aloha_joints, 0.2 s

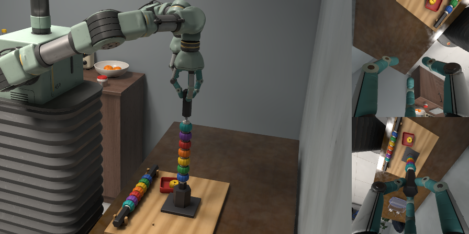R joints 118 2 -109 63 -91 106 -156, 552 21 437, 0 0 -100, 100 -3 0, 21, tips 0 -19 146, 17 9 146, -16 9 147. L joints 116 59 -97 114 -126 130 -107, 432 342 415, 6 14 -99, -40 -90 -15, 58, tips 0 37 147, 32 -19 147, -32 -19 147. Torso joints 431. Base. Camera 947 -1309 925, -29 88 -38, 94 33 5
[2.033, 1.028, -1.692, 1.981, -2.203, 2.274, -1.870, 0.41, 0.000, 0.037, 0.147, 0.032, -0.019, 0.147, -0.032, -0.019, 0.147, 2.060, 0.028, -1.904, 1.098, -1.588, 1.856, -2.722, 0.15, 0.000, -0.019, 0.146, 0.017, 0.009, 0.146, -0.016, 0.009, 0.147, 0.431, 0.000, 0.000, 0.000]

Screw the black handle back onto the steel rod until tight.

[2.033, 1.028, -1.691, 1.981, -2.203, 2.274, -1.870, 0.41, 0.000, 0.037, 0.147, 0.032, -0.018, 0.147, -0.032, -0.019, 0.147, 2.052, 0.032, -1.904, 1.107, -1.591, 1.846, -2.714, 0.04, 0.000, -0.008, 0.141, 0.007, 0.002, 0.141, -0.007, 0.002, 0.142, 0.431, 0.000, 0.000, 0.000]
